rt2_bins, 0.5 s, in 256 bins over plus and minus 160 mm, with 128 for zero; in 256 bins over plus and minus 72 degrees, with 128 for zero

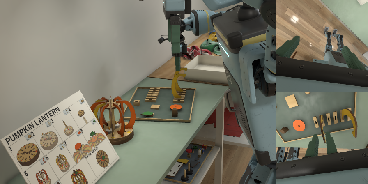R 236 -574 179, -1 0 -100, -19 -98 0, 20. L 323 288 531, 0 0 -100, 0 -100 0, 110. Base. Camera 407 1362 812, 1 -93 -36, -100 0 -5

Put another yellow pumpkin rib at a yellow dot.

0 127 128 100 127 129 128 210 128 128 128 128 128 128 0 128 128 128
